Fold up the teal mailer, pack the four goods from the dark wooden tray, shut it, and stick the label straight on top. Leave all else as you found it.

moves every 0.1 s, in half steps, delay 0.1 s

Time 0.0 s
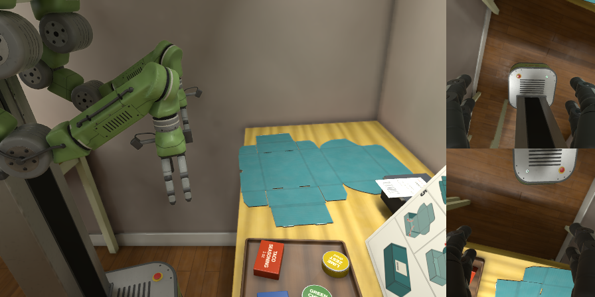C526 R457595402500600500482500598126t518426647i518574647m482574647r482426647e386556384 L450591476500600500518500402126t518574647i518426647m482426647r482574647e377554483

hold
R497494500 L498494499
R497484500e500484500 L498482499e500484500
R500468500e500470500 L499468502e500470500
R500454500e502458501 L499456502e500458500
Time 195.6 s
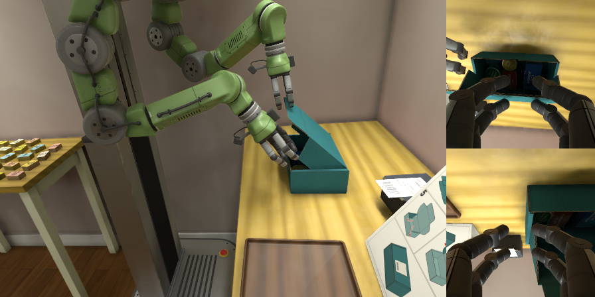C526 R531594419559580491513502599029t518477646i518523647m482523646r482477647e418554412 L537571464514599492513506599030t518523647i518477646m482477647r482523646e470543506

R547480453502500528500 L472532505
R572472474507502535500 L461546506500500503500r500500501
R587474492509502533500e664490494 L460554508
R595484505508502528500e655476492 L464554506
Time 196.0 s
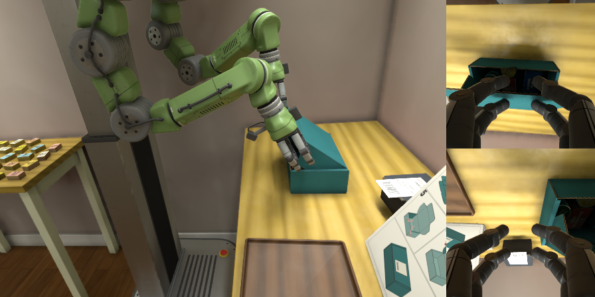C526 R539591408543590493512502599029t518477646i518523647m482523646r482477647e438555417 L532577465514599492513506599030t518523647i518477646m482477647r482523646e464547509

R602498515505500522500e643470495 L469554506
R603510524503500518500 L473554504
R597516534501500514500 L476552503
R585518548501500511500 L479548503r500501500
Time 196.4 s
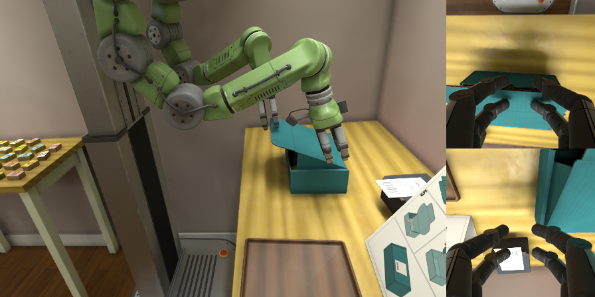C526 R561591411526596497513500599029t518477646i518523647m482523646r482477647e470549416 L525589466514599492513506599030t518523647i518477646m482477647r482522647e457552513

R562518573501500508500 L483546504498500499500
R539518593502500504500 L487542503
R526520603502500501500 L489538501500500497500
R522522602502500501500 L490536502498500496500
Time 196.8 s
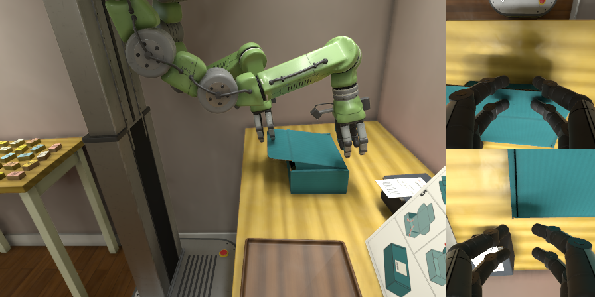C526 R576595425518598497513500599029t518477646i518523647m482523646r482477647e488543421 L522599466514599492513506599030t518523647i518477646m482477647r482522647e453554517

R514530580 L493528502498500496500
R507538553 L497518500
R501538524 L498508499r500502500
R496534507
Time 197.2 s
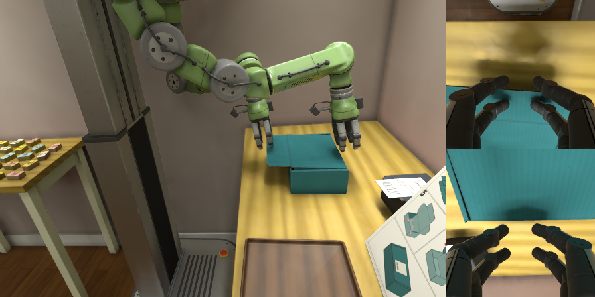C526 R580601442517599497513501599029t518477646i518523647m482523647r482477647e493540428 L521605467516598491513507599030t518523647i518477646m482477647r482522647e450555518

R494528500
R493522499500500500500
R493520499
L500500500
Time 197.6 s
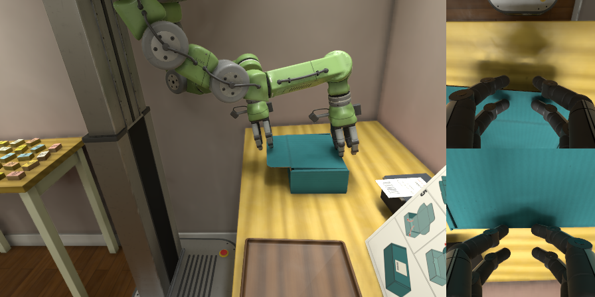C526 R580606444518598498513500599029t518477646i518522646m482523647r482477647e494540428 L521605467516598491513507599030t518523647i518477646m482477647r482523646e450555519

hold
Ri500502501
Rt500502500i500498500m500496499r500504499
Rt500505499i500493499m500491498r500509498
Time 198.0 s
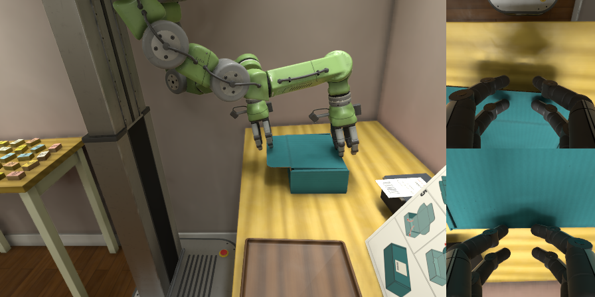C526 R580606444517598497513500599029t518477646i518522646m482523646r482477647e494540428 L521605467516598491513507599030t518523647i518477646m482477647r482523646e450555518

Ri500492498r500509497
Rr500506498 L501500498
Ri500497500m500499500r500501500 Lr500500501
Rt500498502i500508503m500508502r500491503
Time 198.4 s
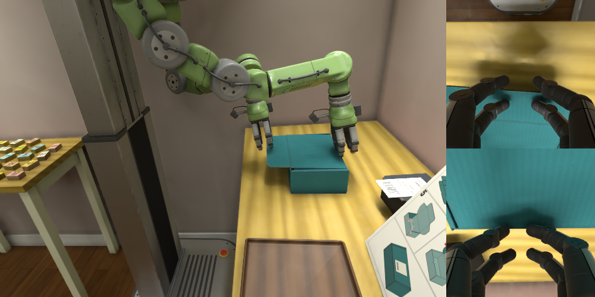C526 R580606443517598497513501599020t518479645i518515644m482515645r482486644e494540428 L521605466516598491513507599030t518523647i518477646m482477647r482524646e450555518

Rm500508502
Ri500510502
Rt500498502i500510502r500497500 L499512502
Rt500498502i500510503 L493530502500500497500
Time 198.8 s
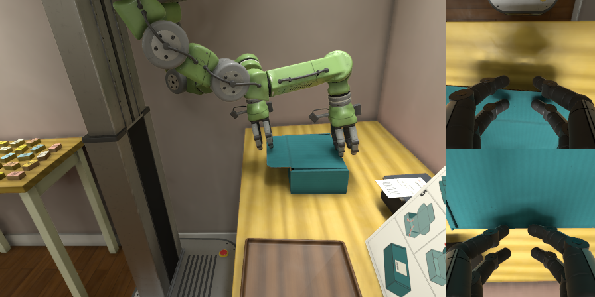C526 R580606444517598497513501599026t518478646i518519645m482523647r482477647e494540428 L521606467516598491513507599030t518523647i518477646m482477647r482523647e450555519

Ri500509503 L492542501
Rt500498502i500509503 L496548499500500497500
L500550500500500497500r500501500
L497548500
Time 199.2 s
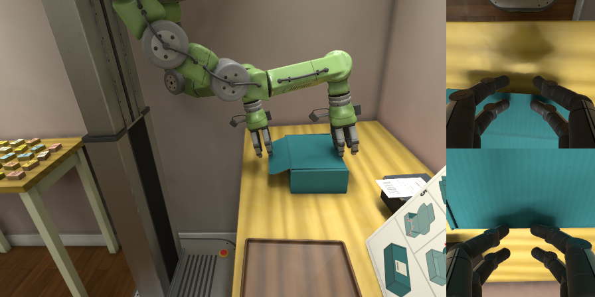C526 R580606444517598497513501599027t518478647i518521646m482523647r482477646e494540428 L520614466519598491513506599030t518523647i518477646m482477647r482522646e449556520

Ri500509502 L497544500
Rt500497501 L500540500
Ri500510502 L503528500r500503501
L503514500
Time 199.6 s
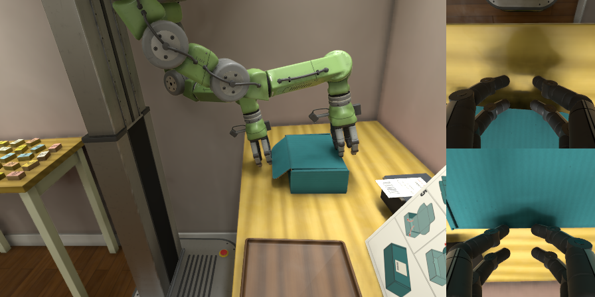C526 R580606444517598497513501599028t518478647i518522646m482523647r482477646e494540428 L520623466519598491513506599030t518523647i518477646m482477646r482523646e448557520

Ri500509503 Lr500502501
Ri500509503
hold
Ri500510503 L508496499
L517484499
Rt501497501 L525472495r500499500
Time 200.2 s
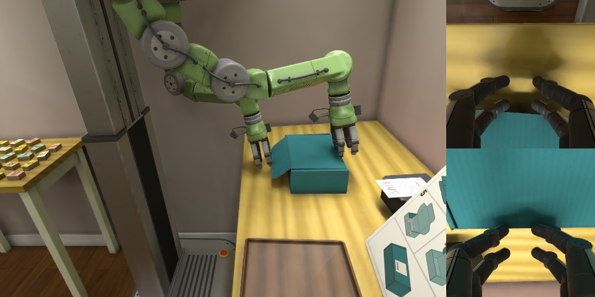C526 R580605444517598497513501599029t518477647i518522646m482523647r482477646e494540428 L520623466519598491514506599030t518523647i518477646m482477646r482524647e448557520

L534460494r500499500
L535456493m500499501r500499500
R488522498 L534454494
Ri500511503 L531456494r500499499
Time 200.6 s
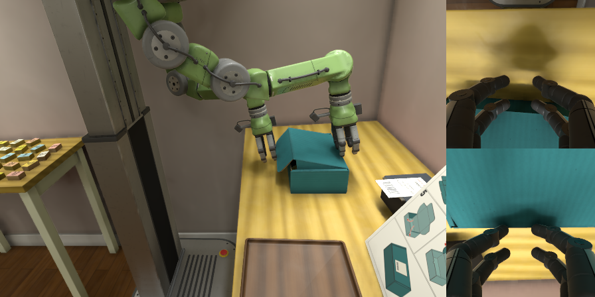C526 R580605444518598498513500599029t518477647i518522646m482523647r482477646e494540428 L525616466519598491514506599030t518523647i518477646m482477646r482524647e451557518

L531456494
L534460494
L539464494
L543474492m500499500
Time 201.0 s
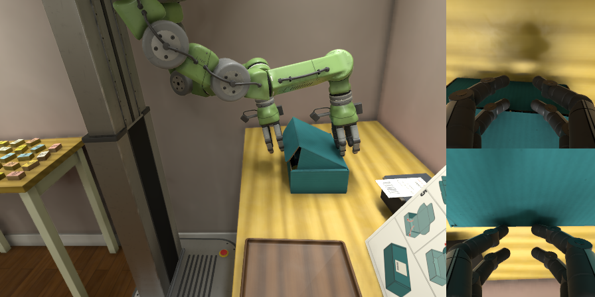C526 R581605444518598498513500599029t518477647i518522646m482523647r482477646e494540428 L531608465519598491514506599030t518523647i518477646m482477647r482523646e456556514

L548484493
Ri500511503 L534498494
L510514498
L492526501500498497500m500499500
